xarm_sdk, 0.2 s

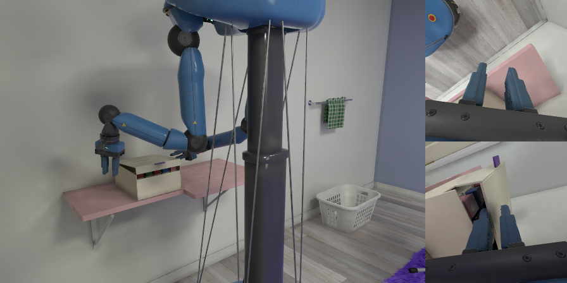R 453 60 160, 0 98 -18, 13 17 98, 17. L 264 456 211, 19 0 -98, 75 64 15, 30. Base. Camera -844 839 556, 76 -61 -21, -63 -78 -1
right.set_servo_cartesian([453.4, 59.5, 159.6, 100.3, -7.5, 178.4])
right.set_gripper_position(152)
left.set_servo_cartesian([263.6, 456.3, 211.5, 171.4, 7.1, 129.4])
left.set_gripper_position(269)
base.move(0.0, 0.0, 0.0)

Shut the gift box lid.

right.set_servo_cartesian([452.9, 58.6, 158.4, 100.2, -7.1, 178.5])
left.set_servo_cartesian([263.3, 456.4, 211.5, 171.4, 7.1, 129.4])
base.move(-0.2, 0.1, 0.0)
